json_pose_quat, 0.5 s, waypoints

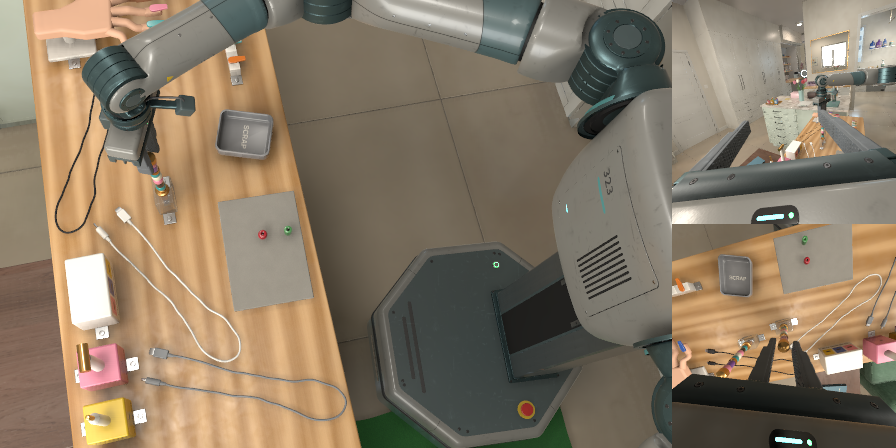R 759 -280 1015, 0 0 -100, 28 96 0, 30. L 633 274 1283, 60 -80 -7, -80 -60 0, 128. Base. Camera 602 218 2115, -12 -30 -95, -99 13 9
{"right": {"position": [0.759, -0.280, 1.015], "rotation": [0.002, 0.141, 0.990, 0.001], "gripper": 0.030}, "left": {"position": [0.633, 0.274, 1.283], "rotation": [0.306, 0.655, -0.326, 0.609], "gripper": 0.128}, "base": [0.000, 0.000, 0.000]}

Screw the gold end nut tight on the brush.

{"right": {"position": [0.759, -0.281, 1.016], "rotation": [0.002, 0.282, 0.959, 0.000], "gripper": 0.000}, "left": {"position": [0.633, 0.273, 1.283], "rotation": [0.306, 0.655, -0.327, 0.609]}}
